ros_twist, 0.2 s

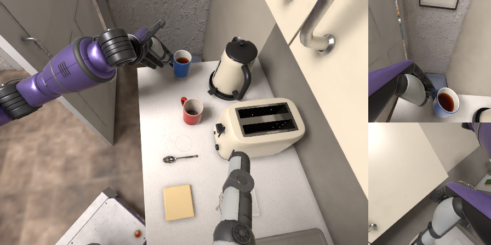R 624 -360 480, 94 -1 -35, -1 -100 0, 168, tips 26 -19 216, 37 182 218, 7 183 219, -22 184 213, -49 181 180. L 999 178 87, 49 -36 -79, -45 -88 12, 0, tips 26 -73 216, 36 -92 218, 7 -95 219, -22 -90 213, -48 -93 191. Camera 536 -227 726, 36 23 -91, 60 -80 4

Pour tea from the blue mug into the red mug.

right_twist: {linear: {x: 0.000, y: 0.000, z: 0.000}, angular: {x: 0.00, y: 0.00, z: 0.00}}
right_gripper: {position: 0.168}
right_thumb: {thumb_x: 0.000, thumb_y: 0.000, thumb_z: 0.000}
right_index: {index_x: 0.000, index_y: 0.000, index_z: 0.000}
right_middle: {middle_x: 0.000, middle_y: 0.000, middle_z: 0.000}
right_ring: {ring_x: 0.000, ring_y: 0.000, ring_z: 0.000}
right_little: {little_x: 0.000, little_y: 0.000, little_z: 0.000}
left_twist: {linear: {x: -0.001, y: -0.001, z: 0.049}, angular: {x: 0.00, y: 0.00, z: 0.00}}
left_gripper: {position: 0.000}
left_thumb: {thumb_x: 0.000, thumb_y: 0.000, thumb_z: 0.000}
left_index: {index_x: 0.000, index_y: 0.000, index_z: 0.000}
left_middle: {middle_x: 0.000, middle_y: 0.000, middle_z: 0.000}
left_ring: {ring_x: 0.000, ring_y: 0.000, ring_z: 0.000}
left_little: {little_x: 0.000, little_y: 0.000, little_z: 0.000}
